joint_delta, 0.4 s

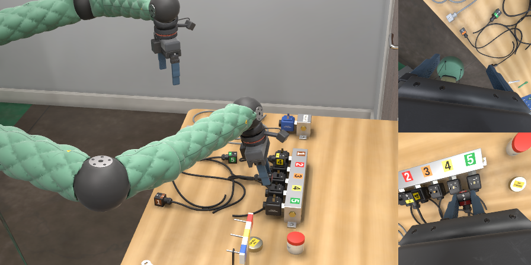R joints 91 59 -97 90 76 -77 67, 883 -491 107, 22 -14 -96, -55 -83 0, 27. L joints 92 16 -77 94 -87 103 -101, 744 -112 294, 0 0 -100, 0 -100 0, 110. Torso joints 619. Camera 205 -1808 1148, 30 80 -52, 93 -37 -4

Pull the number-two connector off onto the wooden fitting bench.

R485592508609482496518473 L497501498501497497499500 T506
